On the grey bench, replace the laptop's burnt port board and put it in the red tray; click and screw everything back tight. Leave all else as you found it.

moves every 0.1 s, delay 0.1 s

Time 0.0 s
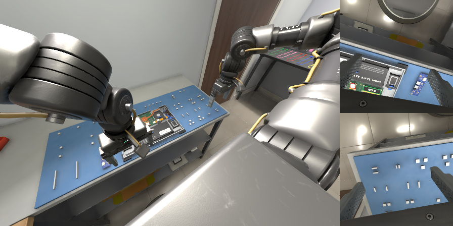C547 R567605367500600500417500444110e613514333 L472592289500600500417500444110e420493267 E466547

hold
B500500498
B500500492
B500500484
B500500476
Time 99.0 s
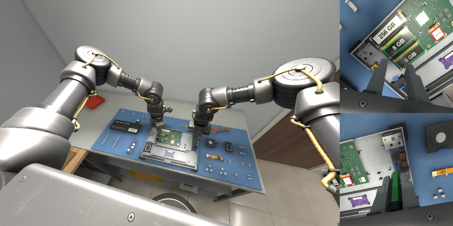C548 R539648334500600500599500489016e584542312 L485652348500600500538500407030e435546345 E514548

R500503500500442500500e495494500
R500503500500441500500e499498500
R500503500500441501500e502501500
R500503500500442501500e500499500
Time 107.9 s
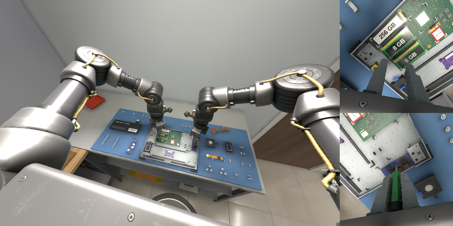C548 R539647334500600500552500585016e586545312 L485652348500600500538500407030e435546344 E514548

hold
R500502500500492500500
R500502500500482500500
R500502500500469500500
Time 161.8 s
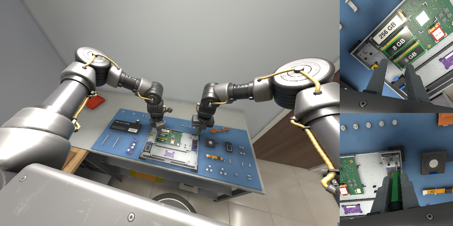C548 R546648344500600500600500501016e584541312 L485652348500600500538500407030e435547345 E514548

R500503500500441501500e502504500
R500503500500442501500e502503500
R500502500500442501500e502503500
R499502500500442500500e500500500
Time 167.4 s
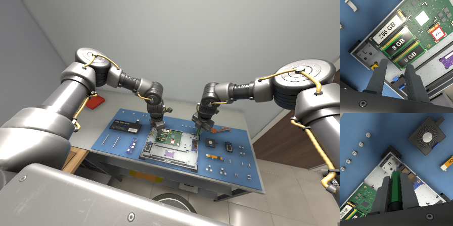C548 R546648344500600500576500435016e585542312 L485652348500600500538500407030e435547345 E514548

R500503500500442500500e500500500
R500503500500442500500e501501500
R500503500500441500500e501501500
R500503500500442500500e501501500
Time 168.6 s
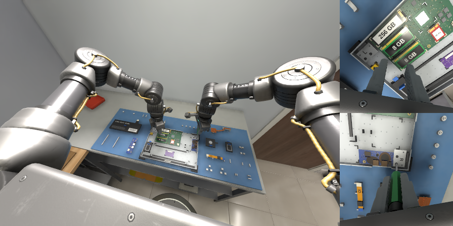C548 R546647344501600500480500598016e584541312 L485652348500600500538500407030e435547345 E514548

R500502500500445500500
R500502500500464500500
hold
R500503500500497500500
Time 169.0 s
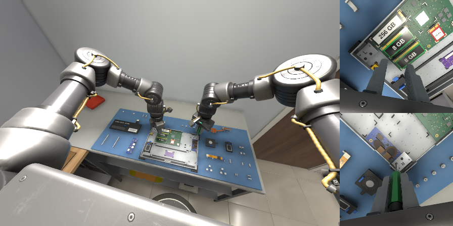C548 R546647344500600500427500568016e583540312 L485652348500600500538500407030e435547345 E514548

hold
hold
R500499500500507500500
R499496500500517500500
R499496500500534500500
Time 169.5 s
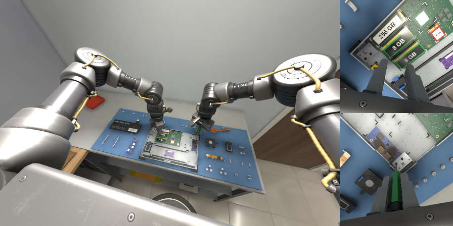C548 R546647344500600500429500570016e583540312 L485652348500600500538500407030e435547345 E514548

R500498499500549500500
R500499500500556500500
R500500500500557500500
R500500501500557500500
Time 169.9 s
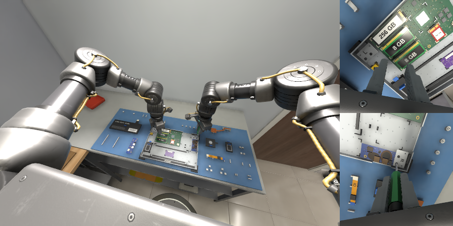C548 R545646344500600500483500599016e586544312 L485652348500600500538500407030e435547345 E514548

R501500500500557500500
R500500500500557500500
R500500500500558500500
R500500500500558500500e504511500
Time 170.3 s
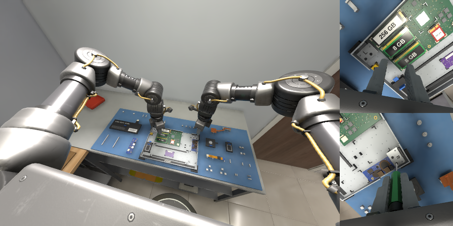C548 R545646344500600500561500579016e589550311 L485652348500600500538500407030e434547344 E514548

R500500500500557500500e501502500
R500500500500557499500e499500499
R500500500500557499500e499499500 Le503498500
R500500499500557500500e501501501
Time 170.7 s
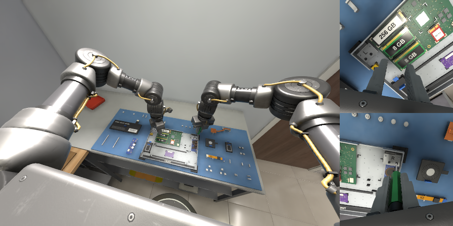C548 R545646344500600500600500508016e590552311 L485652348500600500538500407030e434547344 E514548

R500498500500558500500e500498501
R501501499500558500500e500499501
R500500500500558500500e500500500 Le499500500
R500499500500557500500e501500500
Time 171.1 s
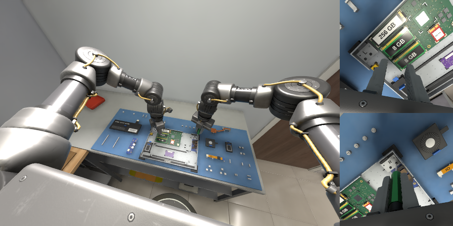C548 R546647344500600500573500432016e590553311 L485652348500600500538500407030e435546345 E514548

R500500499500557500500e501501500
R500500499500558500500e500498501
R500500499500558500500
R500499500500557500500e500500500
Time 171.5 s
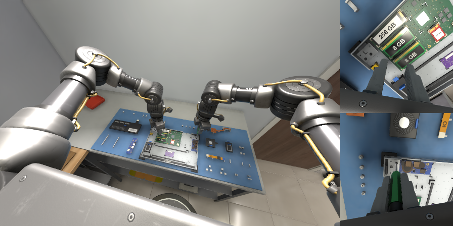C548 R546647344500600500499500400016e591552311 L485652348500600500538500407030e435546344 E514548

R500500500500554500500e500501500
R500501500500535500500
R500503499
R500503500
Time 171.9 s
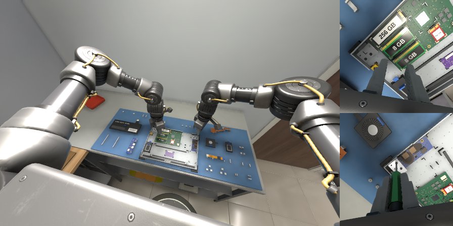C548 R546646344500600500434500425016e591553311 L485652348500600500538500407030e435546344 E514548

R500502500500500500500
hold
R500501500
hold
hold
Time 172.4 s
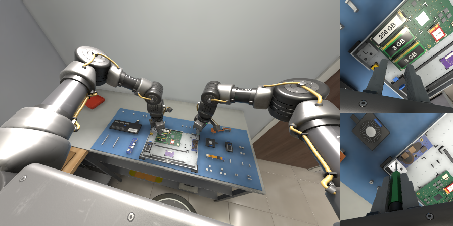C548 R546647344500600500433500426016e591554311 L485652348500600500538500407030e435546345 E514548

R500502500500492500500
R500502500500482500500
R500503500500466500500e496491501
R500503500500452500500
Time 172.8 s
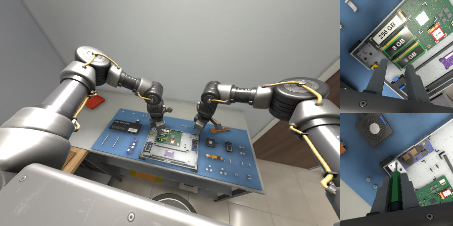C548 R546647344500600500447500415016e590554311 L485652348500600500538500407030e435546345 E514548

R500503500500444500500
R500502500500441500500
R500502500500441500500e493487501
R500503500500441500500
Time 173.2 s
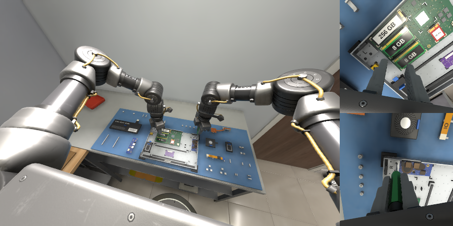C548 R546647344500600500523500403016e588548312 L485652348500600500538500407030e435546345 E514548

R500503500500442500500e490485501
R500503500500442500500
R500502500500441500500e496493500
R500502500500441500500e500500500
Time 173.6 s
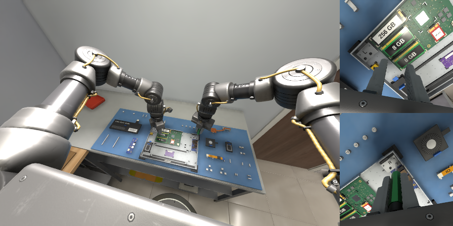C548 R546647344500600500587500451016e585542312 L485652348500600500538500407030e435546345 E514548

R500502500500442500500
R500502500500442500500e501501500
R500502500500441500500e503504500
R500503500500442501500e502503500
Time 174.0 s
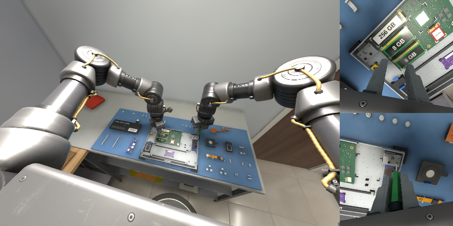C548 R546647344501600500591499542016e584541312 L485652348500600500538500407030e435546345 E514548

R500502500500442501500e501502500
R499502500500442500500e501501500
R499502500500441500500e501501500
R500502500500442501500e501501500
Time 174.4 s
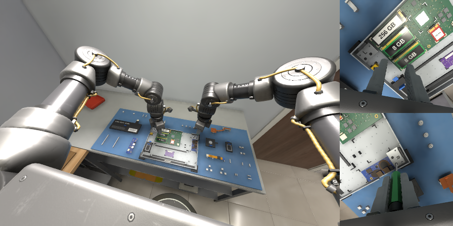C548 R545647344501600500540500591016e584541312 L485652348500600500538500407030e435546345 E514548

R500502500500442501500e501502500
R500502500500442501500e501503500
R500503500500441500500
R500503500500445500500
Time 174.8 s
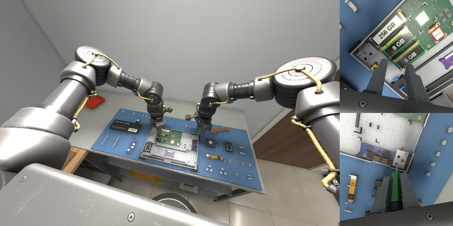C548 R546647344500600500460500592016e584541312 L485652348500600500538500407030e435546345 E514548

R500503500500464500500
hold
hold
hold
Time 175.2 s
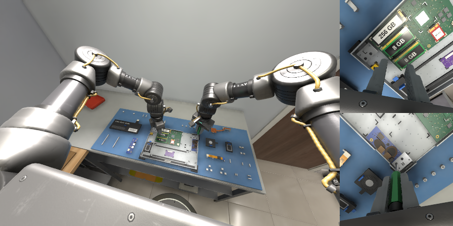C548 R546647344500600500426500568016e582538312 L485652348500600500538500407030e435546345 E514548

R500499500500507500500
R499496500500517500500
R499496500500531500500
R500498500500542500500
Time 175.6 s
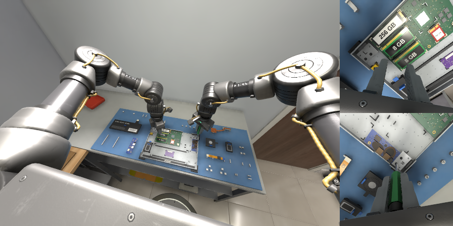C548 R545646344500600500438500579016e583539311 L485652348500600500538500407030e435546344 E514548

R500500499500548500500
R500500500500549500500
R500500500500550500500
R500499501500549500500
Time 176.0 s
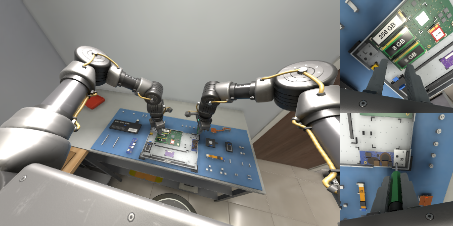C548 R545646344500600500502500600016e586543312 L485652348500600500538500407030e435546345 E514548

R500500500500549500500
R500500500500546500500
R500501500500530500500
R500502500
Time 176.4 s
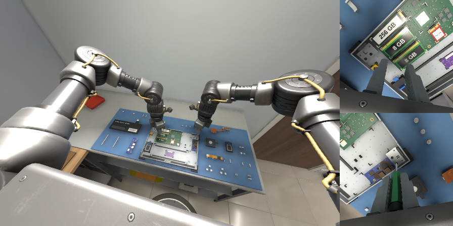C548 R545646344500600500564501577016e589549311 L485652348500600500538500407030e435546344 E514548

R500503499500502500500
R500503500
hold
R499501500
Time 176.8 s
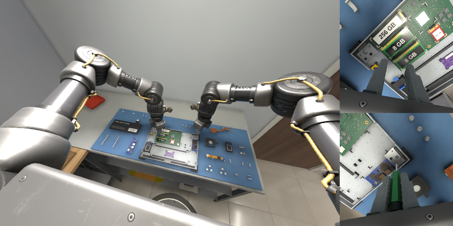C548 R546647344500600499567500574016e589550311 L485652348500600500538500407030e435546345 E514548

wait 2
R500502500501492500500
R500502500501482500500
R500502500500469500500
R500502500500457500500
